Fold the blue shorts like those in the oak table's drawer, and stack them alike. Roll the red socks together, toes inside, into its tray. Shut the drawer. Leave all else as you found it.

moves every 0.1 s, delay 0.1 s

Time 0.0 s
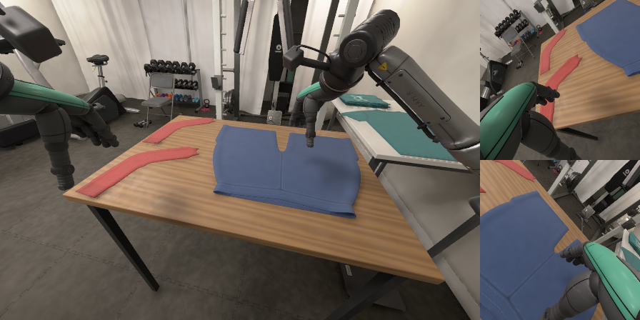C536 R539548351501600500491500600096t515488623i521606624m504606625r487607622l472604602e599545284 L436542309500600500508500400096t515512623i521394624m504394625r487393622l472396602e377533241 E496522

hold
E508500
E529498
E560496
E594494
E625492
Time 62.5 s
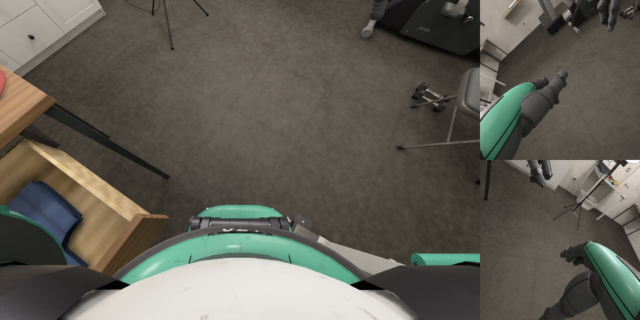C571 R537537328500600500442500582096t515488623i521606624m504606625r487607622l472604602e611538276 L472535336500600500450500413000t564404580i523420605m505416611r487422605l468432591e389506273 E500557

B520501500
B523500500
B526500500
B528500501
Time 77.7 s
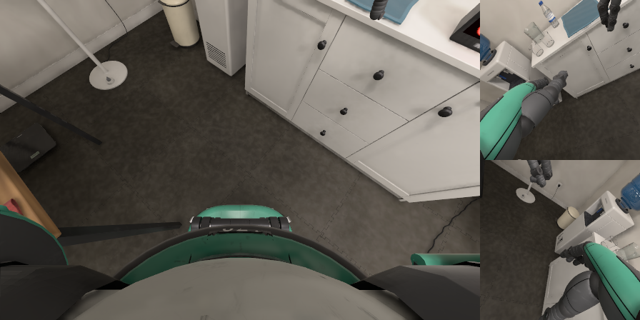C571 R537536328500600501442500582096t515488623i521606624m504606625r487607622l472604602e610538278 L472535336500600500450500413000t564404580i523420605m505416611r487422605l468432591e389506272 E500557

B529496527
B531496529
B533495531
B534496533
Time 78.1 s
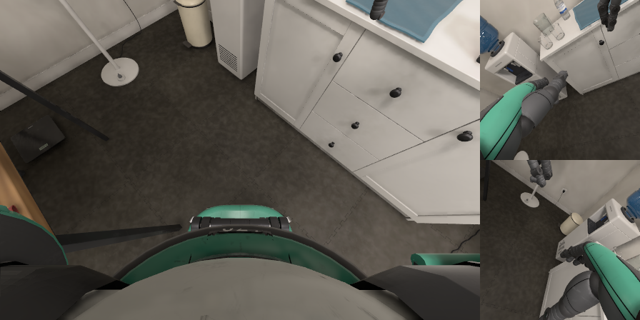C571 R537536328500600501442500582096t515488623i521606624m504606625r487607622l472604602e610538279 L472535336500600500450500413000t564404580i523420605m505416611r487422605l468432591e389506273 E500557

B536495535
B538495536
B540495537
B541495538
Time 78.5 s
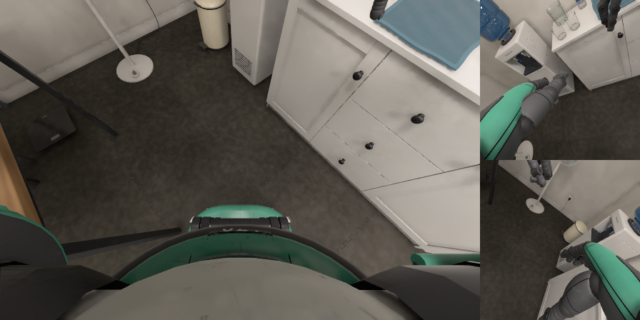C571 R537536328500600501442500582096t515488623i521606624m504606625r487607622l472604602e610538279 L472535336500600500450500413000t564404580i523420605m505416611r487422605l468432591e389506273 E500557

B542495540
B543495541
B543495541
B544495541
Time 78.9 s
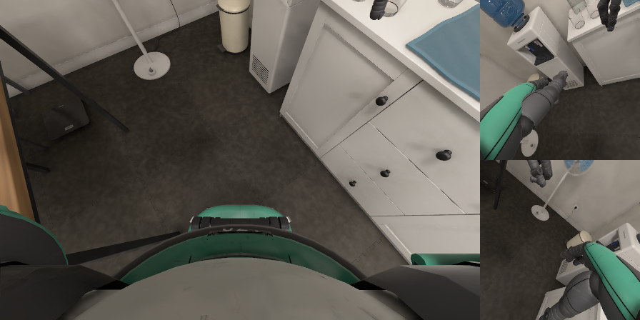C571 R537536328500600501442500582096t515488623i521606624m504606625r487607622l472604602e611538276 L472535336500600500450500413000t564404580i523420605m505416611r487422605l468432591e389506272 E500557

B544494542
B545494543
B545494543
B545495542
